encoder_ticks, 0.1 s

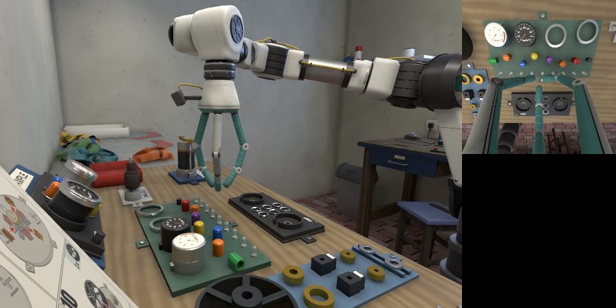R joints 109 37 -99 82 -80 91 -26, 605 -138 955, 0 0 -100, -34 -94 0, 18, tips 0 -16 200, 13 8 200, -13 8 200. Torso joints 277. Camera 746 386 1126, -30 -93 -20, -95 30 1
3290,2466,926,2977,1140,3084,1755,18,0,-16,200,13,8,200,-13,8,200,277

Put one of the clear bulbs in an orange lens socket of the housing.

3250,2487,902,3002,1112,3032,1755,19,0,-16,200,14,8,200,-14,8,200,278
